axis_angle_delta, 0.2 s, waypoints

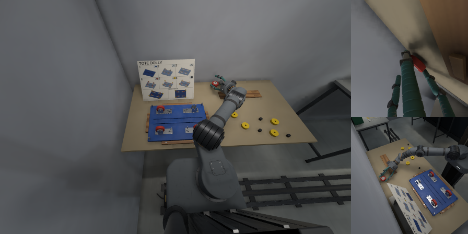R 844 -253 43, 91 23 -35, -34 -8 -94, 83. Base. Camera 11 164 735, 56 -4 -83, -6 -100 0

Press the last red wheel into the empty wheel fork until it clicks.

position: 0.0 0.0 0.0; rotation: -0.97 0.23 0.03 0.7; gripper: 4.3
base: 0.0 -0.1 0.0
